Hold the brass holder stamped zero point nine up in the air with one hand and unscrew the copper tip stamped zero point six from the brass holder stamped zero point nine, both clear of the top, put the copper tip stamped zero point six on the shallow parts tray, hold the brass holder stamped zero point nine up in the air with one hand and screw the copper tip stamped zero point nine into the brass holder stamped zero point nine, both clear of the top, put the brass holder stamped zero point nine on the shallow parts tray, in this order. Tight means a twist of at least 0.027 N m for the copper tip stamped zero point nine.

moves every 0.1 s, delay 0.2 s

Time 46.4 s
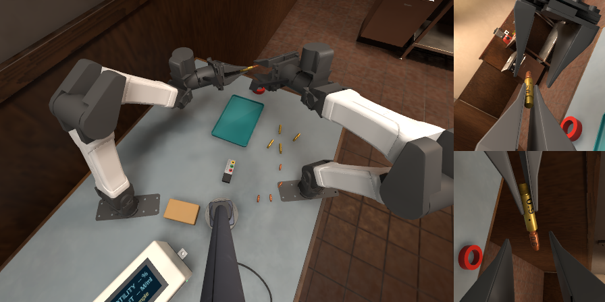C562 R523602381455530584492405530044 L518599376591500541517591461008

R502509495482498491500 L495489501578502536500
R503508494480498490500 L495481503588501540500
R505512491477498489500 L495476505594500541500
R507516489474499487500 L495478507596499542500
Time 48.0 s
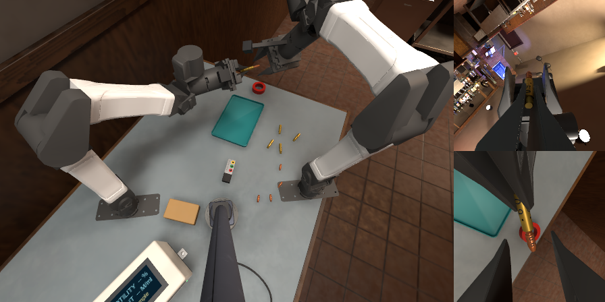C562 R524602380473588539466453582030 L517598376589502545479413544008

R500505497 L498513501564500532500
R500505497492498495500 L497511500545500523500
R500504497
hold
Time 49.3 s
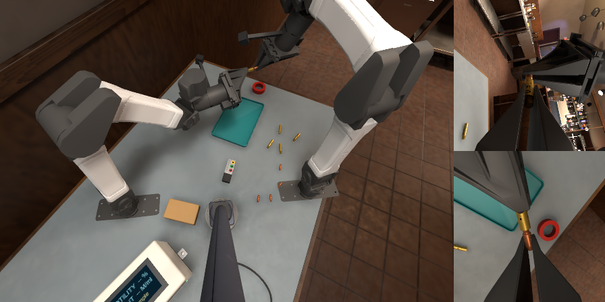C562 R524603379478595524463469588006 L517599377589500546519409463008

R495485512520502510500 L502494496422499463500
R494480510524502512500 L502489493414499459500
R494479510526501513500 L502490491410500457500
R494482511527501514500 L504500491407500457500
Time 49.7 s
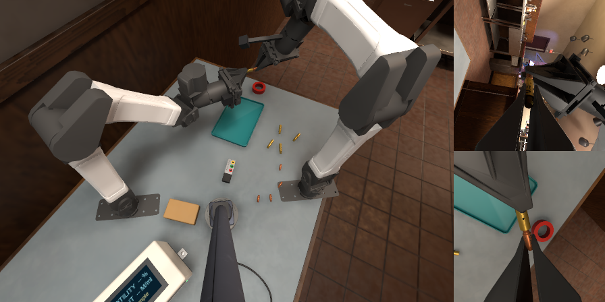C562 R524603380475591534465458584006 L517599377589502546495401514008

R494484512528501515500 L505508491404501458500
R493484512529501515500 L506507491403501458500
R493482511531501516500 L506501490404502457500
R494480510532501515500 L508491492406502456500
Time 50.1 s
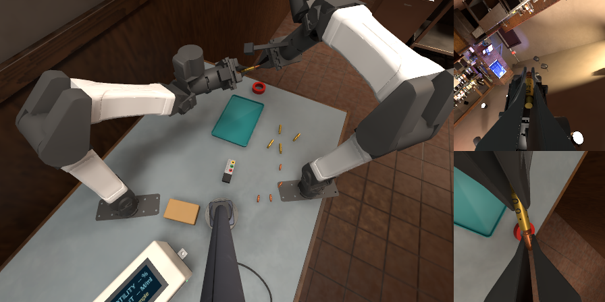C562 R524602380468579552471440574006 L517599377590503544464446576008

R496480510532501515500 L509485494408503454500
R497483508530500514500 L508482496409503453500
R497485506529500514500 L506482498409503453500
R498486504527499513500 L504486498408502454500
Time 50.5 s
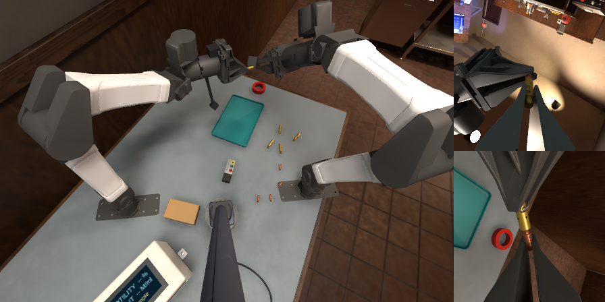C562 R524600380461560570479421557006 L517598376591503542459529586008

R500487502525500512500 L502491498408502454500
R501487501522500511500 L500491501408501454500
R501488500519500510500 L497492503410500454500
R501493499515499508500 L497500503421499461500
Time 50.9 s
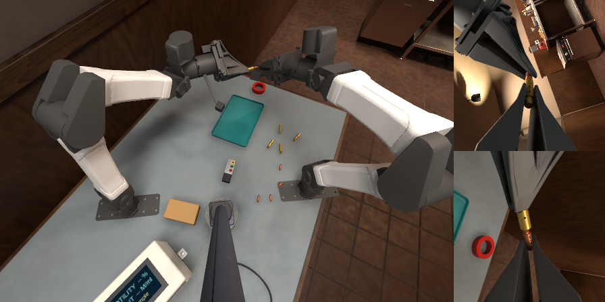C562 R524600381457542580486409540006 L518599376592503540482592535008

R502497499511499506500 L498507503435498469500
R503494503509498504500 L498508504454498478500
R503489505508498502500
R505487507507498501500
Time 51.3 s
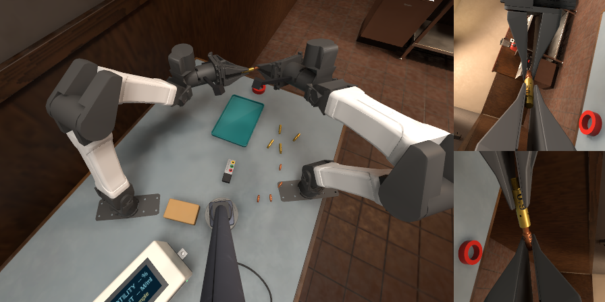C562 R525601380455532583490405531006 L518600375592501540511595472008

R506489507 L499502504491498495500
R505493506
hold
hold
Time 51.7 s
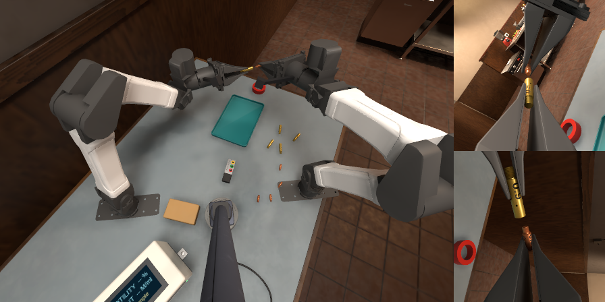C562 R527600382455529585491404528006 L518599376592500540518590461008

hold
R504505503496496498500
R509518503488495496500 L499506502499499500500
R507532502477493493500 L494494504502499500500
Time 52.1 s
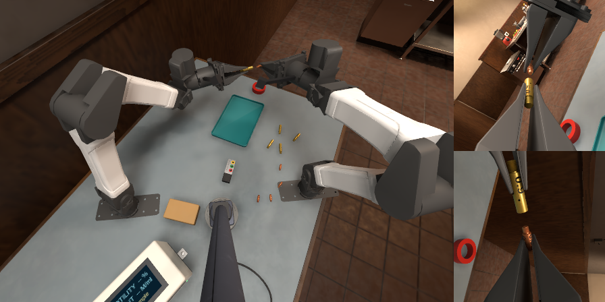C562 R527600382454529584491405528006 L518599376591500540518590460008

R500543498467492489500 L487483508506498500500
R489550489460491485500 L477480516507496500500
R482554479456490482500 L466479526508492501500
R477554467455489478500 L456477535508489501500
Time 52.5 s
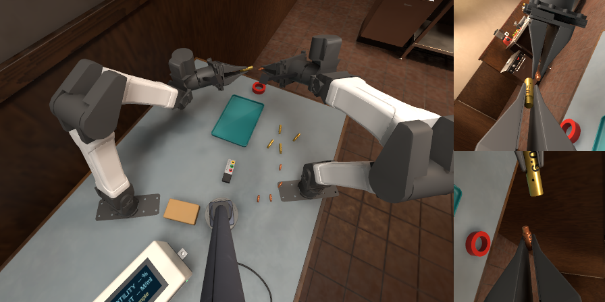C562 R529608385454548575484413546006 L516599377591500541518590461008

R475552457456488475500 L450476540508487501500
R477548448458487472500 L449476539509487501500
R482543442461486470500 L451477536509488501500
R488539440465485468500 L459478528508490501500
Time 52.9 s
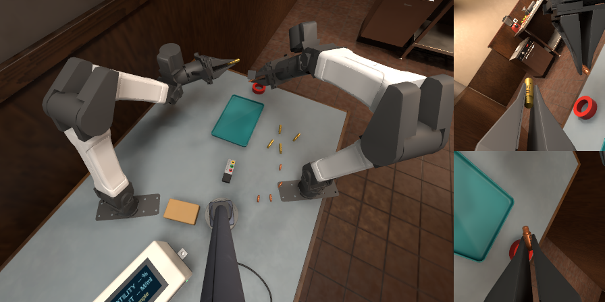C562 R519619379458578547465439570006 L504598388585500552520592466008

R494538440468484467500 L469479520508493501500
R496542443472483467500 L481480511508496501500
R496549449476482469500 L490481505508498502500
R498556458481484475500 L496482501508500502500
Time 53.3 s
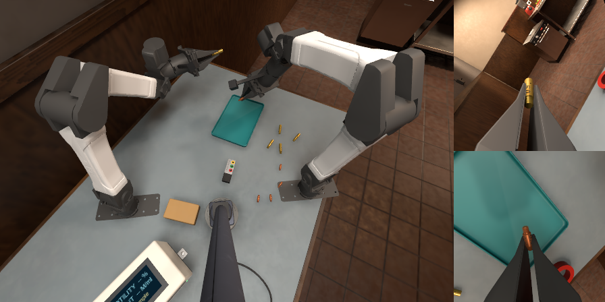C562 R512629365475595517442471577006 L493598396580500560522593471008

R500559468486488481500 L498482499508500502500
R504550477491492487500 L498481499
R507541482494495491500 L498481499507501502500
R506530488
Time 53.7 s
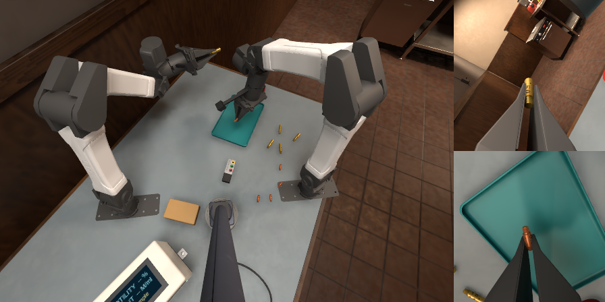C562 R510643355493600498430497571006 L492598397579500561520594474008

hold
L497480499
hold
R501509500
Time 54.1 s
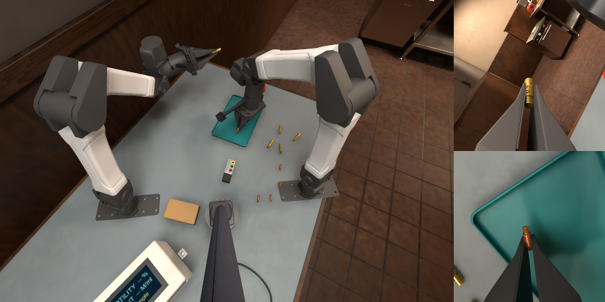C562 R512649352497600494429502570006 L492598397580500560519595475008

R501513503501499500500 L497480499505500499500
R501518507501499501500
R502523507
R502525505500499501500
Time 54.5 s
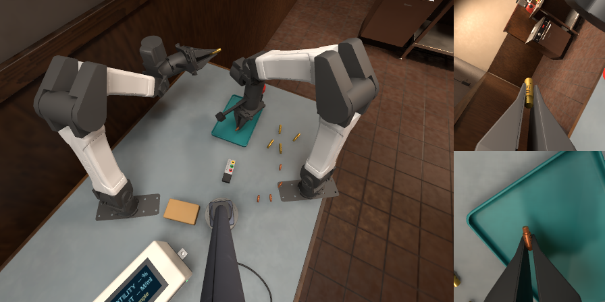C562 R512649353496600496429500571006 L492598397580500560519595475008

R503525502499499500500
R503523499
R502518499498499499500
hold
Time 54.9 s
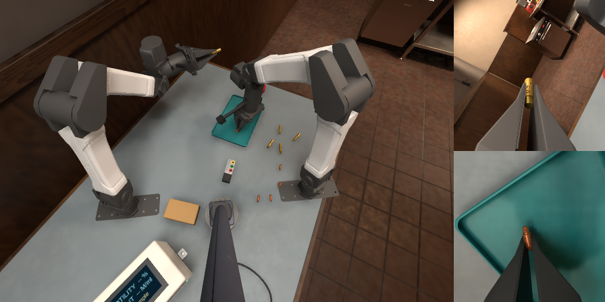C562 R512654353496600496429500571006 L492598397580500560519595475008

hold
L497480499
R501508500499499500500
R499500501501500501500
R498491503502500502511
R497489503503500502500
hold
